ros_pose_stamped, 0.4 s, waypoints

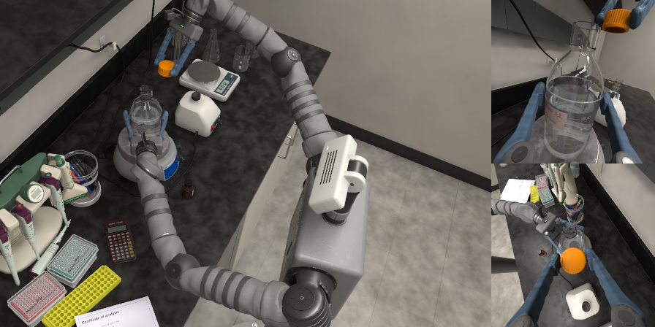R 618 -424 379, 26 52 -82, 90 -44 1, 52. L 658 -338 219, 35 -94 -4, -94 -35 0, 116. Camera 234 866 1478, 3 -66 -75, -97 -22 15
right_pose: {position: {x: 0.6185, y: -0.4235, z: 0.3792}, orientation: {x: -0.808, y: -0.505, z: -0.258, w: 0.158}}
right_gripper: {position: 0.0515}
left_pose: {position: {x: 0.6576, y: -0.3382, z: 0.2187}, orientation: {x: 0.593, y: -0.413, z: 0.569, w: 0.393}}
left_gripper: {position: 0.1160}

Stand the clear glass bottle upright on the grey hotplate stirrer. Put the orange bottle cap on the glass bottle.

right_pose: {position: {x: 0.6303, y: -0.3986, z: 0.3768}, orientation: {x: -0.808, y: -0.506, z: -0.258, w: 0.157}}
right_gripper: {position: 0.0353}
left_pose: {position: {x: 0.6577, y: -0.3378, z: 0.2170}, orientation: {x: 0.594, y: -0.413, z: 0.568, w: 0.392}}
